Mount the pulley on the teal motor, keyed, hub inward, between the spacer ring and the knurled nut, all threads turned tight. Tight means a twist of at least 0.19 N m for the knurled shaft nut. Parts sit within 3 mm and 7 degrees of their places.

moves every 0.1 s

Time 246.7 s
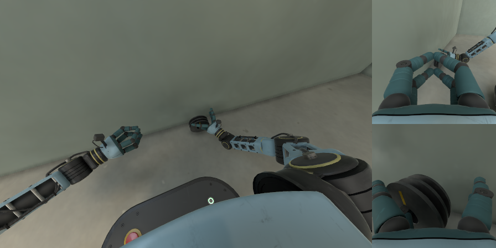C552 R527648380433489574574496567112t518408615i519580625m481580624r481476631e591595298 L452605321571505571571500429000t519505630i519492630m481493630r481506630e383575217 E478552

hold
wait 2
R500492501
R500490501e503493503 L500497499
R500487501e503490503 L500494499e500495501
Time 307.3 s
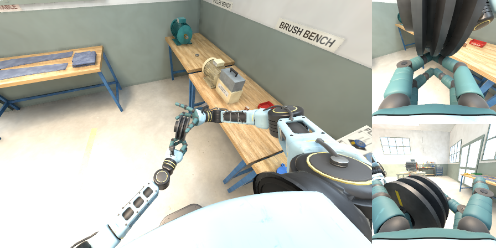C552 R494614349405479475475499597112t519406614i519580625m481516629r481473630e584578313 L497644335534514593594499466000t518502629i519493630m481495630r481505630e436617221 E478552

B535499499
B537499499
B540498498
B542498498
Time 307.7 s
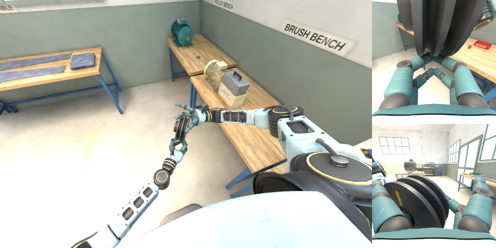C552 R494614349405479475475499597112t519406614i519580625m481516630r481473630e585578312 L497644335534514593594499466000t518502629i519493630m481495630r481505630e436617220 E478552

B544498498
R498495497 B546499499
B549498499
B551498498
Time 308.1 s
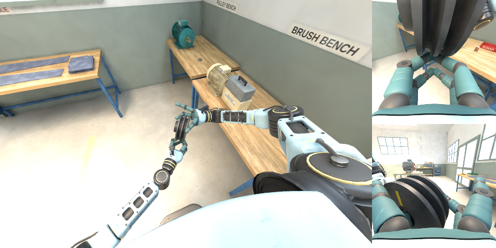C552 R494614349405479475475499597112t519406614i519580625m481516630r481473630e585578312 L497644335534514593594499466000t518502629i519493630m481495630r481505630e436617220 E478552

B552498498
B553498498
B555498498
B557498498
